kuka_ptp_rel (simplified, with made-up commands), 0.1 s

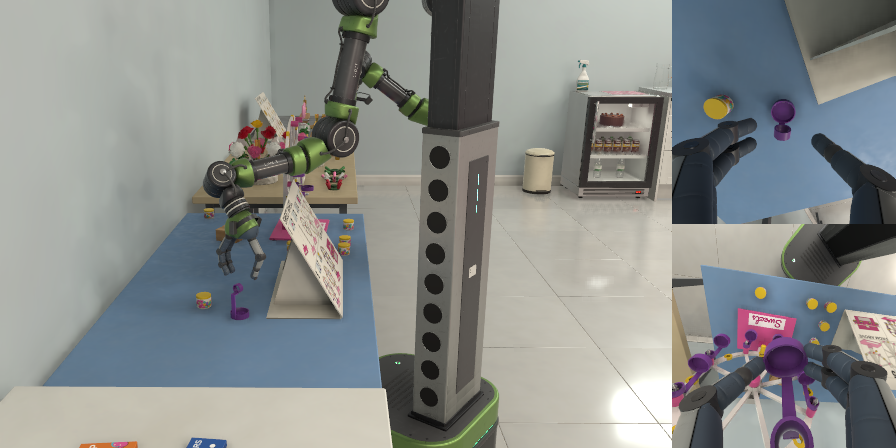R joints -38 -11 138 -37 -105 -115, 361 -71 370, 9 15 -98, -77 64 3, 40, tips 0 -29 145, 12 29 146, -12 29 146. L joints 68 6 77 -37 -100 -59, 162 613 120, -1 9 -100, -99 -15 0, 59, tips 0 39 145, 12 -37 146, -12 -37 146. Torso joints 769. Base. Camera -958 1686 706, 58 -76 -29, -79 -61 0

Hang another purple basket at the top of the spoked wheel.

R: GRIP(24.9)
L: PTP_REL {A1 0.15, A2 0.63, A3 -2.52, A4 0.03, A5 1.77, A6 0.77}
L: GRIP(59.5)
